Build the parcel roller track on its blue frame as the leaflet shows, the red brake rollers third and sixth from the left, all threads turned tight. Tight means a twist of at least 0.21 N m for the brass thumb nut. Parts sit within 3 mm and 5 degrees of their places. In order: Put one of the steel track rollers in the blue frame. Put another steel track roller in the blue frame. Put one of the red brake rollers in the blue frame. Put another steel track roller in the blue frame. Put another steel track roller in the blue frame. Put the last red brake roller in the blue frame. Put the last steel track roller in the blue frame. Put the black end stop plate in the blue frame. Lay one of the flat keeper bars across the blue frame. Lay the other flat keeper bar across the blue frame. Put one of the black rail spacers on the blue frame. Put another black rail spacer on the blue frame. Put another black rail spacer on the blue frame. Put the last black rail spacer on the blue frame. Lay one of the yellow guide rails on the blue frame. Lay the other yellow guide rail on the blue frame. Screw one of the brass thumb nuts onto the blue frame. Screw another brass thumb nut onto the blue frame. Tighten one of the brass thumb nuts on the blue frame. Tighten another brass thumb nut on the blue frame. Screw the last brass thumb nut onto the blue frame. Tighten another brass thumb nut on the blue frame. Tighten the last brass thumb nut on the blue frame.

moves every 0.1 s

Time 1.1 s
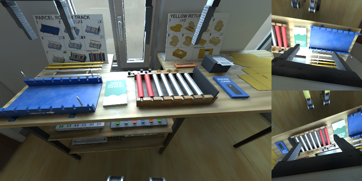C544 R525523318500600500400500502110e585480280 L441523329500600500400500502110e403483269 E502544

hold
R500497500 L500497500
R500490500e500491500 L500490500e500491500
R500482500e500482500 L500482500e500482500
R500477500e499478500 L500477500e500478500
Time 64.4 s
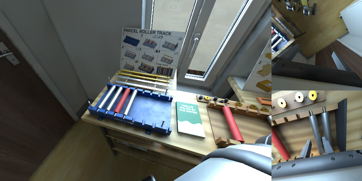C543 R653592296500600500596500472037e623537230 L395529270500600500408500460110e384498203 E477544

R500524500e499508500
R500524500e499507500
R500521500e500506502
R500517500e500506502
R500511500e500505502
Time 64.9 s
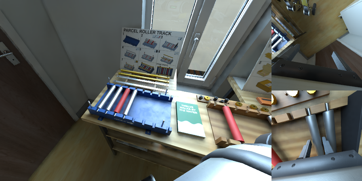C543 R653604297500600500596500472037e623541231 L395529270500600500408500460110e384498203 E477544

R500506500
R500503500
hold
hold
R500500500500500500463
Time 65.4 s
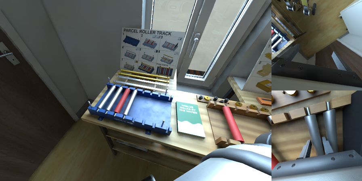C543 R653606297500600500596500472037e623542231 L395529270500600500408500460110e384498203 E477544

hold
hold
hold
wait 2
R500495500
R500488500
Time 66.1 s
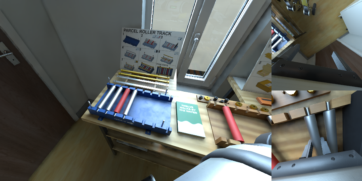C543 R653605297500600500596500472027e623542231 L395529270500600500408500460110e384498203 E477544

R499477500
R496466501e501491499
R491460503e501489499
R486460505e501490500
R474470509
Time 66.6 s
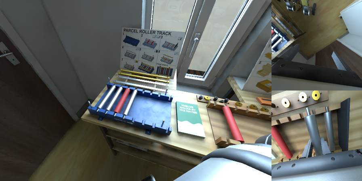C543 R649587298500600500596500472027e623537230 L396529270500600500408500460110e384498203 E477544

R463483514
R455493517
R451498519e503502510
R450500520e505502517
R450500520e505502521
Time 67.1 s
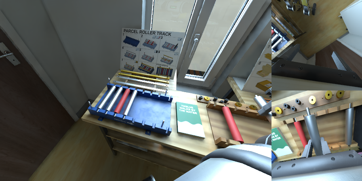C543 R625582307500600500596500471027e625535235 L395529270500600500408500460110e384498203 E477543

R449499520e506500524
R449499520e506496529
R449501519e505498534
R449499520e503498539
R449500520
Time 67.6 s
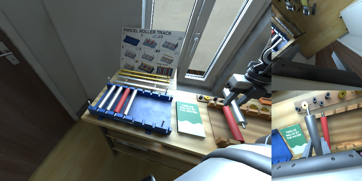C543 R597583317500600500596500472027e627535252 L396529270500600500408500460110e384498203 E477544

R450500520
R450500518
R449499517
R448499514
R447499511
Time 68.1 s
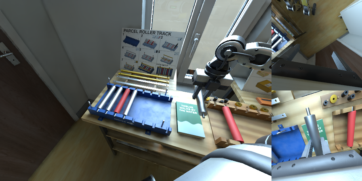C543 R568583326500600500596500472027e623531279 L395530270500600500408500460110e384498203 E477544

R446500509
R446500508
R447499507
R447499507500499500500
R446500507e461495541
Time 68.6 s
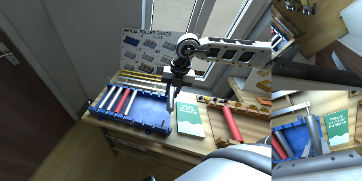C543 R539583330500600500596500472027e606529306 L395530270500600500408500460110e384498203 E477544

R446500506e457493537
R448499506e455493532 L500500500
R451501507
R460506506
R471511504
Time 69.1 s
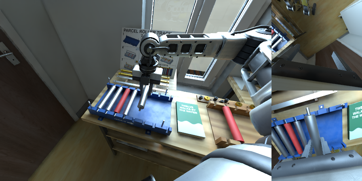C543 R512584333501600500596499472027e583526322 L396529270500600500408500460110e384498203 E477544

R484514503
R493515501
R497511501
R499506501
hold
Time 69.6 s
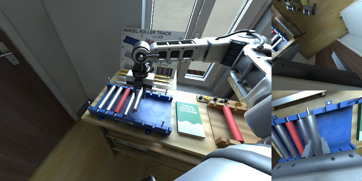C543 R507590334500600500596500472027e578529324 L396529270500600500408500460110e384498203 E477544

R500501500
hold
hold
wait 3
R500504500
R500509499
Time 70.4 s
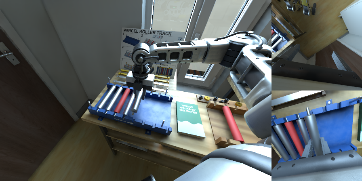C543 R507592334500600500596500472027e578530324 L396529270500600500408500460110e384498203 E477544

R500516499
R500521500
R500522500
R500520499
R500515500
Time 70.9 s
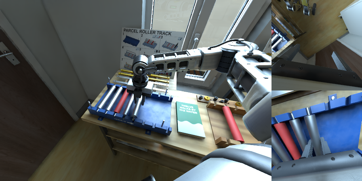C543 R506603334500600500596500472027e577534324 L396529270500600500408500460110e384498203 E477544

R500511500
R500506500
R500503500
hold
R500501500500500500510
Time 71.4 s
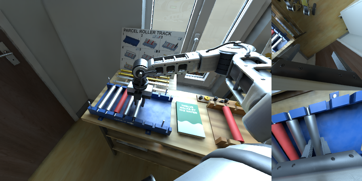C543 R507606334500600500596500472027e577536324 L396529270500600500408500460110e384498203 E477544

hold
hold
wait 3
R500496500
R500489500
R501479500
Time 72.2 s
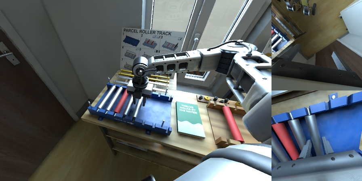C543 R507602334500600500596500472037e577535324 L396529270500600500408500460110e384498203 E477544

R502470500
R506463499e509482498
R512460498e514480495 Le500499500
R523468496
R534480495
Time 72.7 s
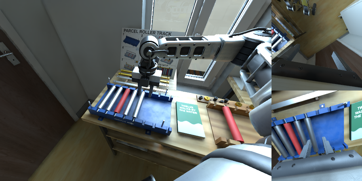C543 R515584333500600500596500472037e584527322 L396530270500600500408500460110e384498203 E477544

R544490495
R550497494
R552500493
R552500493
R552500494
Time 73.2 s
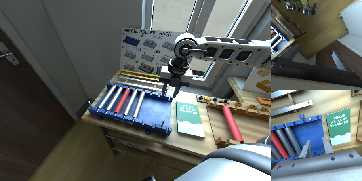C543 R542583330500600500596500472037e607528305 L396530270500600500408500460110e384498203 E477544

R552500494
R552500494500501500500
R552500493
R552501490e521507451
R551501486e515509450
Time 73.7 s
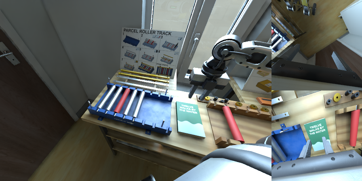C543 R571582325499600500596501472037e623530279 L396529270500600500408500460110e384498203 E477544

R549500482e512509450
R548500479
R548500478
R547500478
R544502480e497506461
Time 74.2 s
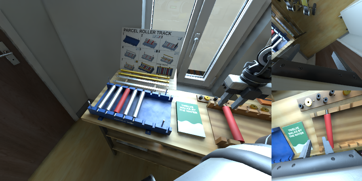C543 R598583314500600500596501472037e627534251 L396529270500600500408500460110e384498203 E477544

R538504482
R528508488
R518511493
R509509497
R503505499
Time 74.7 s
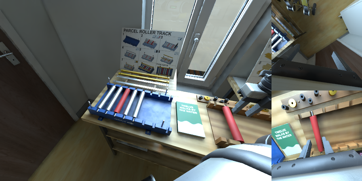C543 R609587310500600500596500472037e626536239 L396529270500600500408500460110e384498203 E477544

R501503499
hold
hold
hold
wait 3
R500504501
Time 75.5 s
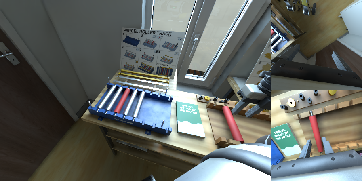C543 R609588309500600500596500472037e626536239 L396529270500600500408500460110e384498203 E477544

R500510500
R500517500e500502499
R500522500e500503500
R500525500e500502502
R500525500e500503502
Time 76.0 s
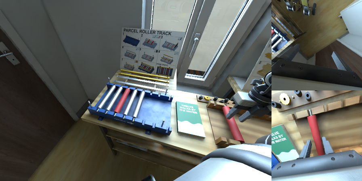C543 R609599309500600500596500472037e626536239 L396529270500600500408500460110e384498203 E477544

R500521500
R500517500
R500511499
R500506500
hold
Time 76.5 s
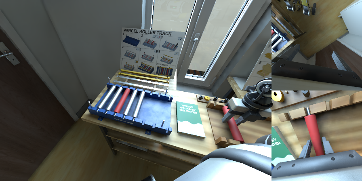C543 R609606310500600500596500472037e626537241 L396529270500600500408500460110e384498203 E477544

R500501500
R500500500500500500463
hold
hold
R499500500
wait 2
